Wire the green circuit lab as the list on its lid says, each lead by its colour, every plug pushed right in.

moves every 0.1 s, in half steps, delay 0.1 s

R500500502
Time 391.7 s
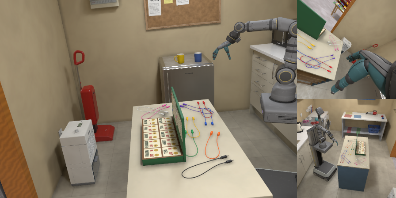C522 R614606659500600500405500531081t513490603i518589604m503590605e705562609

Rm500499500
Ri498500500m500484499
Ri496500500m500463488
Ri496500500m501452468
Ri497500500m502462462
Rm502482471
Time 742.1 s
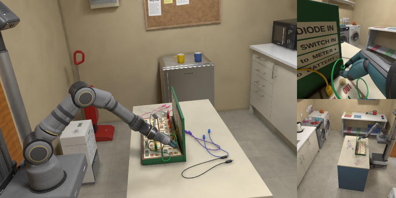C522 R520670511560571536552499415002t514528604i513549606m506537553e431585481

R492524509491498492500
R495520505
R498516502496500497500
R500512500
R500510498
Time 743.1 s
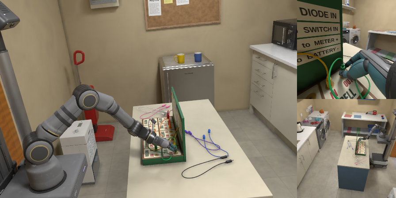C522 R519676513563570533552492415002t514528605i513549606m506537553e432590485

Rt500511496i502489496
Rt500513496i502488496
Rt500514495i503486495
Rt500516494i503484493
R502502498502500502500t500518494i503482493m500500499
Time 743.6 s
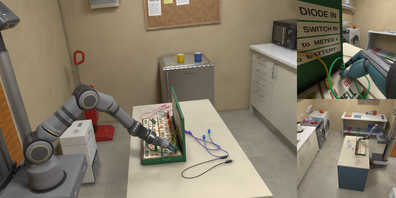C522 R519676513563570533552492415002t514529605i513549606m506537553e432590485

R502504498501500504500
R502508498t500517494
R502512498
R500516498
R500520498500500502500
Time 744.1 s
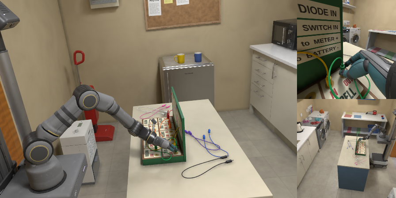C522 R519677513562571533552494415001t514530605i515549606m506537552e433590485

R500520498
R500522498
R502524498
R502524500
R502526500
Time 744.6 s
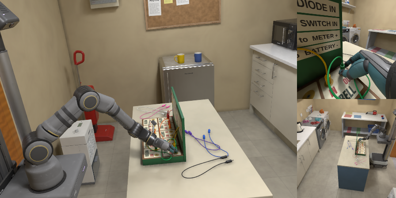C522 R519678513562571533552494415001t516530605i515549606m506537552e433591486

R502522500
R502522498
hold
hold
hold
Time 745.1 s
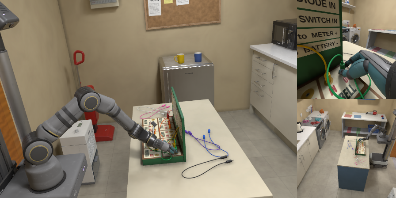C522 R519680513562571533552494415001t517530605i515549606m506537552e434592486

hold
R498508498500500502500t497508498i500490497
R496500497t500501500i500499500
R496498497500500500500t500499500i500501500
R498494498500500502500t500499500i500501500
R502486498496504511500t499498499i500502499
R504478501490506525500t500498499i500502499
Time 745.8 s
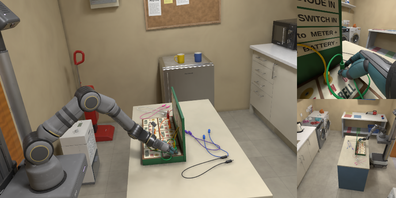C522 R519680512562571533552494415004t517528605i515551607m506537552e434592486

R508468503483508538500t498493499i499507499m500499504
R509462506479510549500t496493500i498505500m500499506
R509460506476510555500t496496500m500498506
R509460508476510559500t497500501m500500505
R507464507478508555500t499501500m499500504
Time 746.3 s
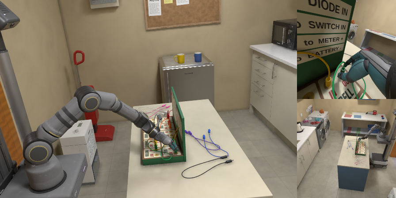C522 R520675513546586521548496412013t514521604i514557606m506536557e435591483

R505470505482508548500i499499499m500500502
R502482502488504532500t500501500m500500502
hold
hold
Rm500501501
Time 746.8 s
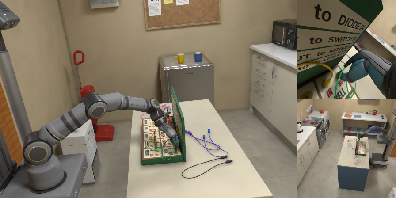C522 R520670513520598510545500410011t513522605i513556605m506536561e439599484

R500498498
hold
Ri504500501m499495504
Ri505499501m499498507
Ri505499500m499506513
Rm499508514
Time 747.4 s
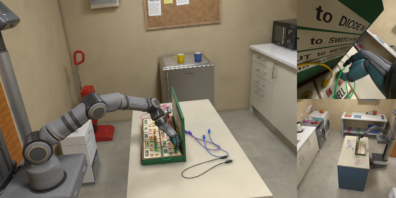C522 R520670513519598509545500411010t513522605i515556606m505533566e439600484

Rm499509514
Rm499511513
Rm500514512
Rm500513510
Rm500509508
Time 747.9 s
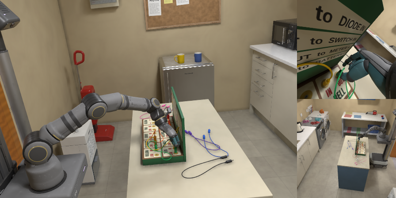C522 R520670513519598509545500411018t513522605i518555605m504550588e439599484

Rm500506507
Rm500505506
Rm500505506
Rm500505505
Rm500505505
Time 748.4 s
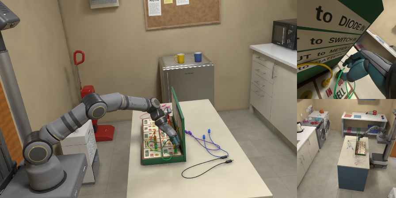C522 R520670513519598509545500411023t513522605i518555605m504560599e439599484

Rm500505505
Rt500507500i500494500m500491503
Rt500510500i499490500m499489503
Rm499488503
Ri500495500m500488500
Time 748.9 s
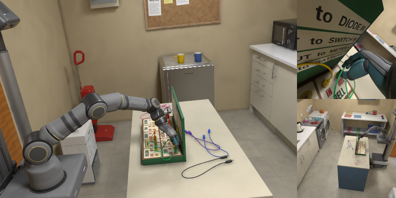C522 R520670513519598509545500411012t513529605i518549606m503556605e439599484

hold
hold
hold
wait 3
R500502498
R500506498
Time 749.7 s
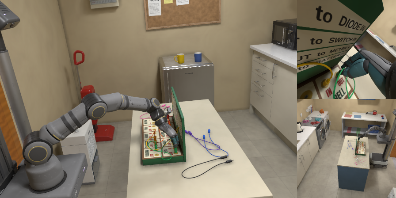C522 R520670513519598509545500411002t513532605i518546606m504546605e439599484

R500512498
R500514498
R500514498
R500514498t500501500
R498516498t500502499i500499499
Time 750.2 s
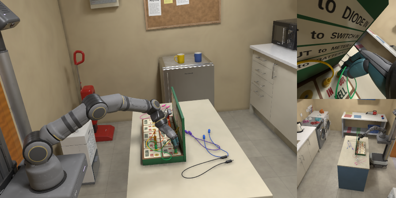C522 R520672513519598509545500411002t513532605i518546606m504546605e440600484

R498518500t500503499m500499501
R498522500500500502500t499505498i499498499m500500502
R500522500t499505498
R500526498t499506498i499496500m499498501
R500530498m500496499
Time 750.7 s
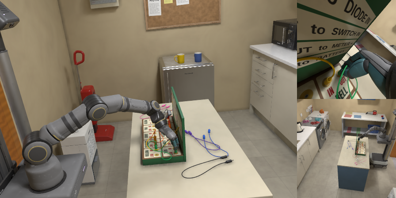C522 R520673513519598509545500411002t513533604i517547605m503547607e440601484

R500530498
R498532498t498500500i500499499m501499498
Rt498501500m501500497
R500526500t498502500i501502499m501500496
R500520498t497504500i501500498m501499496
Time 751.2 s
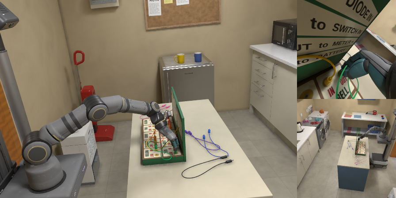C522 R520675513520597509545499411002t513532604i518546605m504547605e440602485

R500514498t497505500i501499499m500497497
R500510498i500497500m500495499
R503504496t496506499i498494500m499492500
R500498498t498506497i498497501m499498503
Rt499509494i498496500m500498503
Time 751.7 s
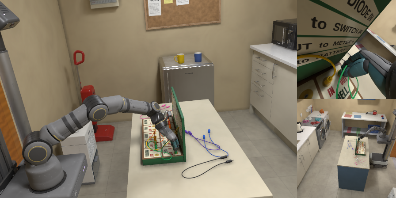C522 R520674513519598509545500411004t511529606i518546605m503545605e440602484

Rt498508494i498498500m501500503
Rt501511493
Rt502511494i500498499m501500500
Rt504511497i501498498m501500497
hold
Rt501495500i499508501m500508501
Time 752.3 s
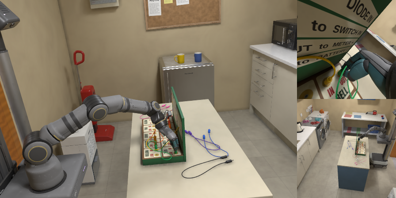C522 R520674513519598509545500411000t509535601i517546606m504547607e440602484

Rt499482499i497516501m499518503
Rt500484498i495517501m499520503
Ri495517500m499512501
Rt499493502i500505500m500501498
Rt500497503i503498499m500495497
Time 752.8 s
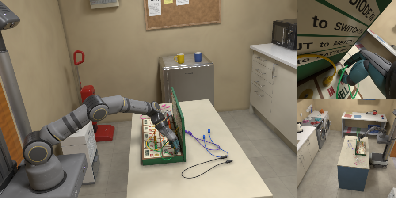C522 R520675513519598509545500411031t509521600i514564607m503566609e440602484

Rt500499503i504495499
Rt501501502m500498498
hold
Rm500500499
hold
Ri501500500
hold
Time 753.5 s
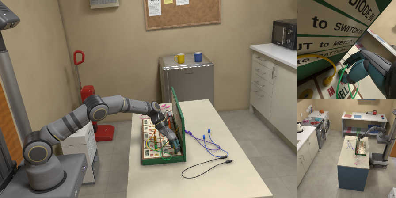C522 R520675513519598509545500411030t509519604i518561606m503561605e440602484

hold
R500498498t504500501i495499500m501484488
R500496500t504505500i495497499m502475461
R500492500t505518496i498484496m502479459
R500486500t502504499i499496499
R500470498t500496501i499503501m500501491
R494454497t499490502m500500497
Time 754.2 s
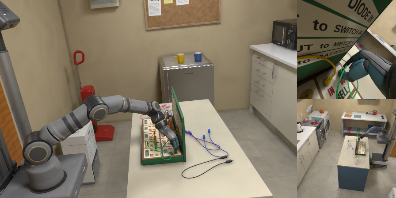C522 R520674514519598509545500411002t514529602i514551603m505537565e440602484

R468436497
R434428495
R390442493
R357462494
R335480492500500502500
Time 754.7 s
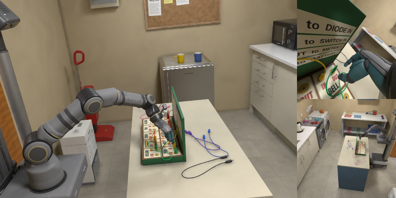C522 R512663513519598509545500411016t513520604i513559606m505537562e435591481

R333490492
R357494492
R394496492
R436498495
R468500497
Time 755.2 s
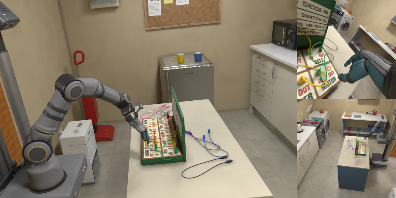C522 R484660513519598509545500411016t513519604i513559606m505537562e421574477

hold
hold
hold
hold
B502496500
B508485501
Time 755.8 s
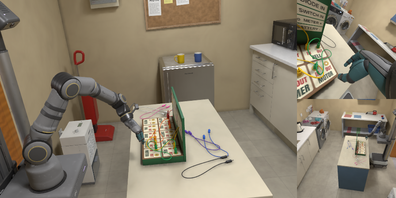C522 R480661512518598509545500411016t513519604i513559606m505537562e419573476

B515471501
B521460502
B522457502
B520462502
B513475501
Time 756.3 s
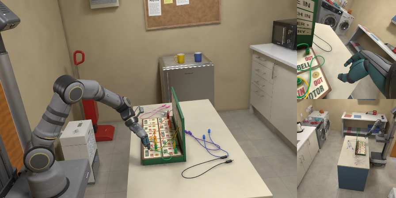C522 R488660498518598509545500411016t513519604i513559606m505537562e427573462

B505490501
B500497505
B499495511
B500489519
B501484526
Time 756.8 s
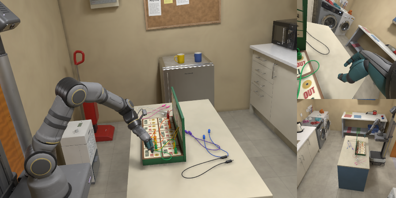C522 R490661493518598509546500411016t513519604i513559606m505537562e430573456

B501481534
B501477540
B501473547
B501469553
B502467559
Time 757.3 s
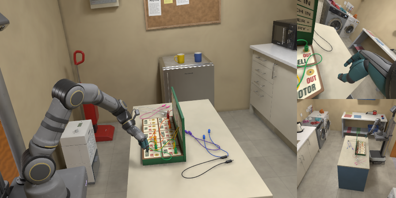C522 R483661496517598512557500418016t513519604i513559606m505537562e428573451

B502464564
B502461569
B503458573
B503455577
B504453581
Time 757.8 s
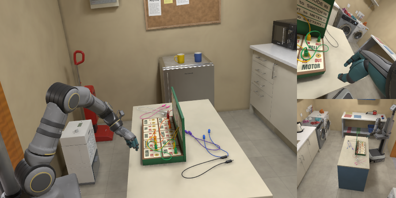C522 R470660499514598515575500433016t513519604i513559606m505537562e427573443

B504452585
B504451587
B504450588
B504449589
B504449590
